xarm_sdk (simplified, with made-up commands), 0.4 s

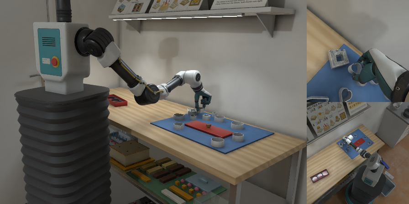R 597 -426 62, 0 0 -100, 96 -28 0, 21, tips 15 21 124, 15 71 126, 7 43 69, -10 40 61, -21 39 55. Base. Camera -915 -1019 500, 83 50 -25, 52 -85 1
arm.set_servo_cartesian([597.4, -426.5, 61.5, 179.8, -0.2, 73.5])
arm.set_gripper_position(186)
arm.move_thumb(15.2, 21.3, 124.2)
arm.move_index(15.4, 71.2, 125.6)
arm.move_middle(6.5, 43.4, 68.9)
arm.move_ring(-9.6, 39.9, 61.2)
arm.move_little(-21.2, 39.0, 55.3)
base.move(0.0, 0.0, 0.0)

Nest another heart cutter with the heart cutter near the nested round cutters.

arm.set_servo_cartesian([558.2, -420.3, 78.6, 180.0, 0.1, 48.4])
arm.set_gripper_position(53)
arm.move_thumb(15.5, 26.5, 123.4)
arm.move_index(15.8, 66.1, 124.7)
arm.move_middle(6.5, 44.4, 66.5)
arm.move_ring(-9.7, 40.4, 60.1)
arm.move_little(-20.9, 40.0, 54.5)
